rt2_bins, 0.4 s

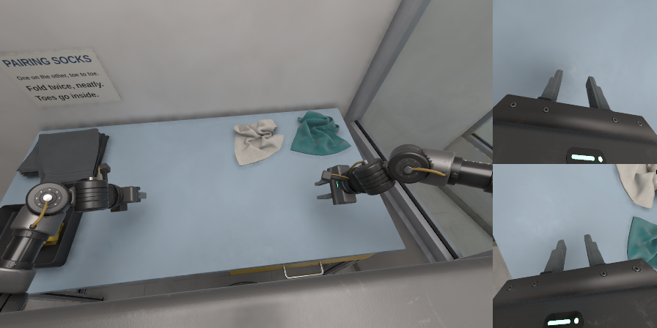R 441 -290 946, 31 33 -89, 95 -1 32, 35. L 496 333 921, 42 -9 -90, -3 -100 8, 44. Base. Head -6 56. Camera 119 -8 1623, 56 -6 -83, -10 -99 0

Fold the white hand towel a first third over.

0 128 128 128 128 128 128 175 128 128 128 128 128 128 153 177 128 128 128 128
